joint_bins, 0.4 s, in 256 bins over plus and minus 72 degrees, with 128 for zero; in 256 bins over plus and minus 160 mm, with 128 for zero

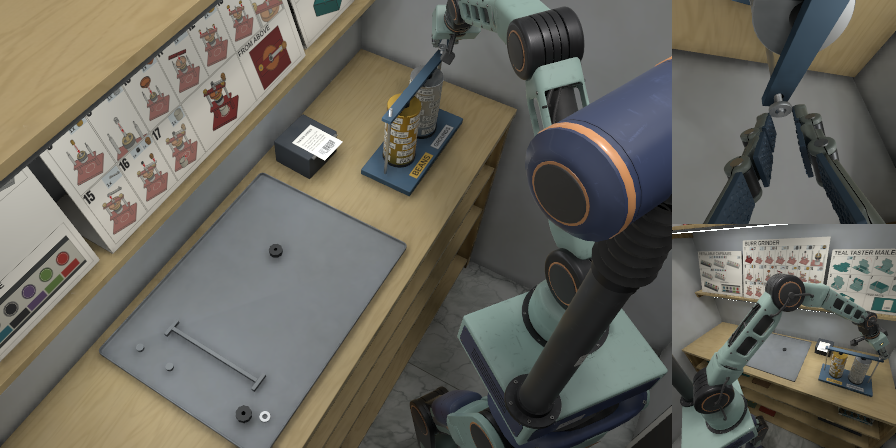R joints 0 41 -12 81 -3 22 17, 763 -139 257, 57 -22 -79, 36 93 0, 20. Torso joints 387. Base. Camera -323 571 1252, 55 -22 -81, -37 -93 0

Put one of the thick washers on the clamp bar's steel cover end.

128 130 128 129 128 126 129 62 128 128 128 128
